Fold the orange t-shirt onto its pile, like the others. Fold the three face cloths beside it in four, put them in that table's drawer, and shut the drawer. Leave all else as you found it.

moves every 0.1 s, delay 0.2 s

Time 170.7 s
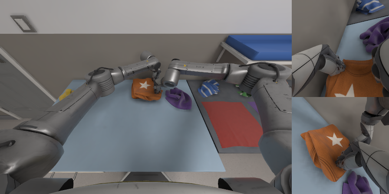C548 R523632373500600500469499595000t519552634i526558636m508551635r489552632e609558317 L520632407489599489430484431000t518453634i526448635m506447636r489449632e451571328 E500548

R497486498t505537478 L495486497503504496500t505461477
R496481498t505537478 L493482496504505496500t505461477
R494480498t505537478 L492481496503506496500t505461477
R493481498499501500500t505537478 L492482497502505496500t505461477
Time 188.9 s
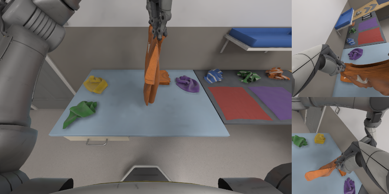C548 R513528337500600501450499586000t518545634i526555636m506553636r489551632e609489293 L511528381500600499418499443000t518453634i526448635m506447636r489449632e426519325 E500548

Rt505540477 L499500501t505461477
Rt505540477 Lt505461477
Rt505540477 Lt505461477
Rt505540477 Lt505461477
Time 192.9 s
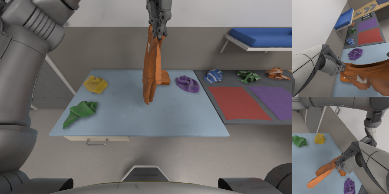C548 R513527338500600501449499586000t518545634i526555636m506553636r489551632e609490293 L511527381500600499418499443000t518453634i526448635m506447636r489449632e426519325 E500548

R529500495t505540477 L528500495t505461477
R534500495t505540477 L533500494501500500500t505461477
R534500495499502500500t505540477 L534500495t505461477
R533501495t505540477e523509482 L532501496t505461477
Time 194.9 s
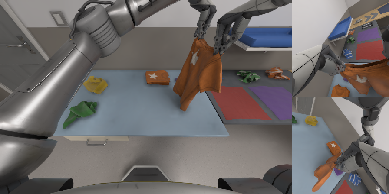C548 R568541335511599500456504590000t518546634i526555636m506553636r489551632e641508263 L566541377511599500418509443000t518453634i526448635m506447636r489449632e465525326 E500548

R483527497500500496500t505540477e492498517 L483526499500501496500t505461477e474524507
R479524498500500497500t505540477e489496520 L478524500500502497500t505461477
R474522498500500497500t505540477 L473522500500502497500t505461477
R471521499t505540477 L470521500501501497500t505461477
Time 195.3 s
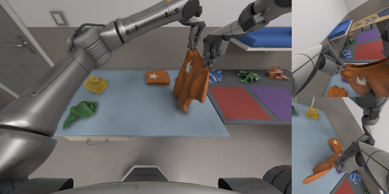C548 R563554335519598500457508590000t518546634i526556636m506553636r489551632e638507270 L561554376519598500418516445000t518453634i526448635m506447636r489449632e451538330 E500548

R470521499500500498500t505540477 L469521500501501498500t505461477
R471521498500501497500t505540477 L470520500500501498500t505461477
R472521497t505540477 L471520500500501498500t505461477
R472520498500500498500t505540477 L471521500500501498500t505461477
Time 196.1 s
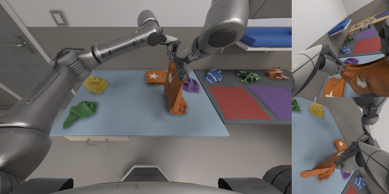C548 R542571335525597500458511590000t518546634i526556636m506553636r489551632e623505291 L540571377525597500418522448000t518453634i526448635m506447636r489449632e428554330 E500548

R473520498500500498500t505539477 L473520500501501498500t505461477
R473520498500500498500t505539477 L473520500501501498500t505461477
R473521498500500498500t505539477 L472520500501501498500t505461477e476512491
R472521498t505539477 L472520500500501498500t505461477e476511490
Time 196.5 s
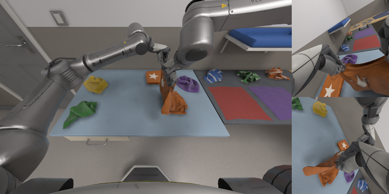C548 R530580335529596500458512590000t518546634i526556636m506553636r489551632e608506305 L528581377529596500417525450000t518453634i526448635m506447636r489449632e415564325 E500548

R473520498500500498500t505539477 L472520500500501498500t505461477e478515489
R473520498t505539477 L473520500500501498500t505461477
R473521498500500498500t505539477 L473520500501501498500t505461477
R473521498t505539477 L473520500501502498500t505461477
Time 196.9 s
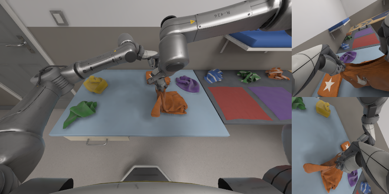C548 R520588335531595500458514590000t518546634i526556636m506553636r489551632e598507313 L518588377531595500417527451000t518453634i526448635m506447636r489449632e407567322 E500548

R473521498500500498500t505539477e463510516 L472520500t505461477
R473520498t505539477 L473519500500501499500t505461477
R473520497501500498500t505539477 L473519500500501498500t505461477
R474520498t505539477 L473519500501501498500t505461477
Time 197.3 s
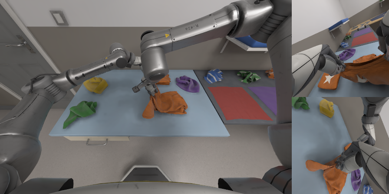C548 R509596335534594500459515590000t518546634i526556636m506553636r489551632e583511320 L507596377533594500417530453000t518453634i526448635m506447636r489449632e398573316 E500548

R474520498500500499500t505539477 L474520500501502498500t505461477
R474520498500500499500t505539477 L474520500t505461477
R474520498500500498500t505539477 L474519500501501498500t505461477
R474520498t505539477 L473519500501501498500t505461477
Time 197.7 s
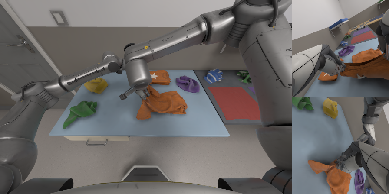C548 R498604335536593500459516590000t518546634i526556636m506553636r489551632e569516325 L496605377536593500417532455000t518453634i526447635m506447636r489449632e390577310 E500548

R474521498500500499500t505539477 L473519500501501498500t505461477
R474521498500500499500t505539477 L473519500501501499500t505461477
R474520498500500498500t505539477 L474519500501502499500t505461477
R474520497t505539477 L474519500501502498500t505461477
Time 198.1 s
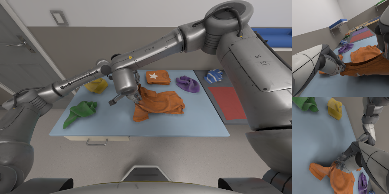C548 R486614335539592500460517590000t518546634i526556636m506553636r489551632e552524327 L484614377539592500417535457000t518453634i526447635m506447636r489449632e383582302 E500548

R474520497501500499500t505539477 L474519500t505461477
R474520498501500499500t505539477 L474520500501501499500t505461477
R475520498500500499500t505539477 L474520500501501498500t505461477e495509490
R475521498500500498500t505539477 L474520500501501498500t505461477
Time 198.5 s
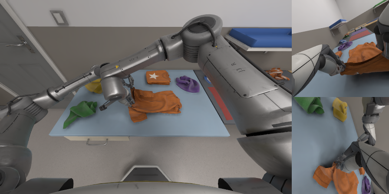C548 R476621335542591500460518590000t518546634i526556636m506553636r489551632e542530327 L474621377541591500417538459000t518453634i526447635m506447636r489449632e380586298 E500548

R474521498t505539477 L474520500501501498500t505461477
R474521498500500498500t505539477 L474520500501502498500t505461477
R475521498500500498500t505539477 L474520500501502498500t505461477
R478519498t505539477e476525492 L478518500500501498500t505461477
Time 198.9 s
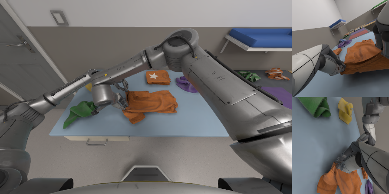C548 R466630335544590500461520590000t518546634i526556636m506553636r489551632e529537325 L463630377544590500417541461000t518453634i526447635m506447636r489449632e378590293 E500548

R483515497501500500500t505539477e485526495 L483514500t505461477
R490510497t505539477e492523497 L490509500501500499500t505461477e502504500
R496504498500500500500t505539477e497513498 L496503500501500500500t505461477e502502501
Rt505539477 L499500500t505461477
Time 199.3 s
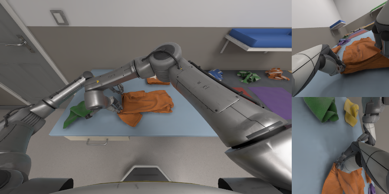C548 R457637335547588500462521590000t518546634i526556636m506553636r489551632e520546322 L454637377547588499418543462000t518453634i526447635m506447636r489449632e378594290 E500548

Rt505539477 Lt505461477
Rt505539477 Lt505461477
Rt505539477 Lt505461477
Rt505539477 Lt505461477
R500501498t504535481i493477489m500489493r500502500 L500500500t504466481i493520490m500511493r500497500
R499503498t501515492i498496498m500502497r500508500e501510500 L498501500t501486493i498505497m501499498r500489501
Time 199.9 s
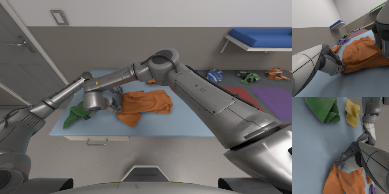C548 R455638335547588500462521590000t518546634i526556636m506553636r489551632e520549322 L453638377547588500418543463000t518453634i526447635m506447636r489449632e377594289 E500548

R499504497t498491499i499511499m499514500r500519500e501512500 L497502500t497511500i499487500m500485499r500484500
Rt497481500i499517500m498516499r500521500 Lt496521501i500484500m499486499r500483500
Rt496477501i499518498m498516498r500515500 Lt496523501i498480499m499483499r500490499
Rt497485501i499511499m500510499r500507500 Lt498513500i499487500m500490500r500491500
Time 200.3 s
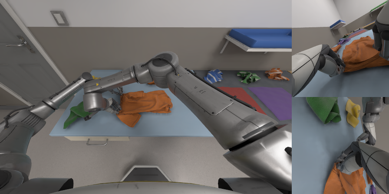C548 R455640335547588500462521590001t518545632i526561636m507562636r489563632e520552322 L452640377547588500418544463000t518455633i526442635m507438635r489437632e377595289 E500548

Rt499495501i499503500m499503500 Li499494500m500495501r500495500
Rt500501500 Lt500499500i500500501
Rt500502500m500499500
Ri500499500 Li500501500
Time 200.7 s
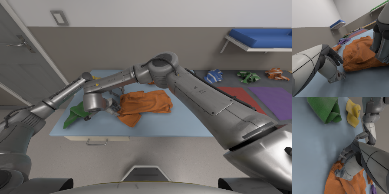C548 R455640335547588500462521590032t515527634i525575636m506574636r489574632e520552322 L452639377547588500418544463031t515473634i525426636m507426636r489426632e377595289 E500548

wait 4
R502499499 L502499499
hold
L502498499
hold
hold
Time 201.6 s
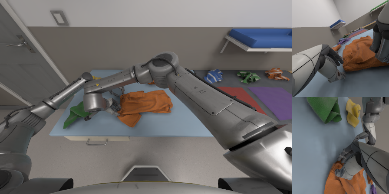C548 R455640335547588500462521590030t515528634i525574636m506574635r489574632e520552322 L452640377547588500418544463030t515473634i525427635m507426636r489426632e378595289 E500548

R495493500e498506499 L492494498
R490486501e499508499 L484489498
R493479501501500503500e504500502 L486483498499498503500
R500475501501501507500 L494478500498495506500
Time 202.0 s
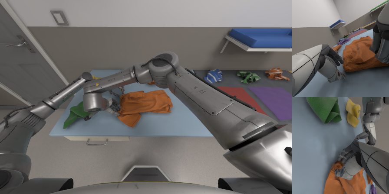C548 R454638335547588500462521590030t515528634i525574636m506574635r489574632e519552322 L451638377547588500418544463030t515473634i525427635m507426636r489426632e377594289 E500548

R508474500501501510500 L501476502497493509500
R514474500500501511500 L504475503497492510500
R518476500500501512500 L506476504497491510500
R520479501500502511500 L506478505498491509500
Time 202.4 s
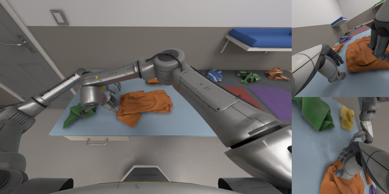C548 R453629336539592500461516591030t515528634i525574636m506574635r489574632e525549324 L447630377540592500418536456030t515473634i525427635m507426636r489426632e372586289 E500548

R521484501500502509500 L506483505498492508500
R521488501500501508500 L506487504498494507500
R521491501500501506500 L506490503499495505500
R522492502500501503500 L506491502499496504500
